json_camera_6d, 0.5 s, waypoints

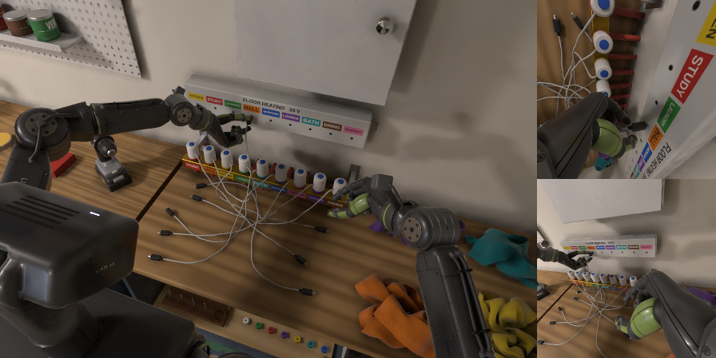R 140 53 737, -69 30 66, 33 -69 65, 15, tips 15 26 124, 15 68 126, 6 43 75, -10 40 66, -22 39 60. L -63 -159 1031, 90 -25 35, 10 -68 -73, 10, tips 15 -29 124, 15 -65 126, 7 -44 74, -10 -40 66, -22 -39 59. Base. Camera 875, 1 -70 -72
{"right": {"position": [0.140, 0.053, 0.737], "rotation": [-0.648, -0.665, -0.372, 0.331, -0.686, 0.648], "gripper": 0.015, "thumb": [0.015, 0.026, 0.124], "index": [0.015, 0.068, 0.126], "middle": [0.006, 0.043, 0.075], "ring": [-0.010, 0.040, 0.066], "little": [-0.022, 0.039, 0.060]}, "left": {"position": [-0.063, -0.159, 1.031], "rotation": [-0.422, -0.691, 0.587, 0.097, -0.678, -0.728], "gripper": 0.010, "thumb": [0.015, -0.029, 0.124], "index": [0.015, -0.065, 0.126], "middle": [0.007, -0.044, 0.074], "ring": [-0.010, -0.040, 0.066], "little": [-0.022, -0.039, 0.059]}, "base": [0.000, 0.000, 0.000]}

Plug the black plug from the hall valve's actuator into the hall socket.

{"right": {"position": [0.140, 0.053, 0.737], "rotation": [-0.648, -0.665, -0.372, 0.331, -0.686, 0.648], "gripper": 0.015, "thumb": [0.015, 0.025, 0.124], "index": [0.015, 0.068, 0.125], "middle": [0.006, 0.043, 0.074], "ring": [-0.010, 0.040, 0.066], "little": [-0.021, 0.039, 0.060]}, "left": {"position": [-0.061, -0.158, 1.032], "rotation": [-0.422, -0.695, 0.583, 0.096, -0.673, -0.733], "gripper": 0.001, "thumb": [0.015, -0.035, 0.124], "index": [0.016, -0.057, 0.126], "middle": [0.007, -0.044, 0.074], "ring": [-0.010, -0.040, 0.066], "little": [-0.022, -0.039, 0.059]}, "base": [0.000, 0.000, 0.000]}
